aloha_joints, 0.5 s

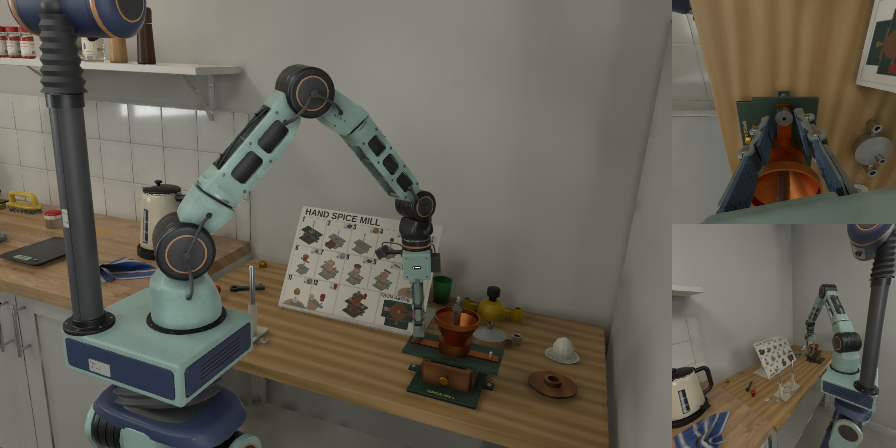R joints 45 34 3 104 -9 38 -142, 392 -360 118, 1 -10 -99, 96 28 -2, 33. Torso joints 441. Base. Camera -745 -656 706, 87 39 -29, 42 -91 3
[0.788, 0.596, 0.056, 1.816, -0.164, 0.662, -2.470, 0.24, 0.441, 0.000, 0.000, 0.000]

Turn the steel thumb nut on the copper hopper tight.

[0.798, 0.627, 0.051, 1.796, -0.120, 0.668, -2.518, 0.00, 0.441, 0.000, 0.000, 0.000]
